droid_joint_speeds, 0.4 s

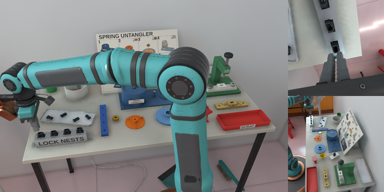R joints -51 4 102 0 74 -26, 454 487 96, 0 0 -100, -98 21 0, 6. Base. Camera -351 371 771, 74 -30 -60, -38 -93 0

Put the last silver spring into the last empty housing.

[0.01, -0.02, 0.03, 0.00, -0.02, -0.01, 0.94, 0.000, 0.000, 0.000]
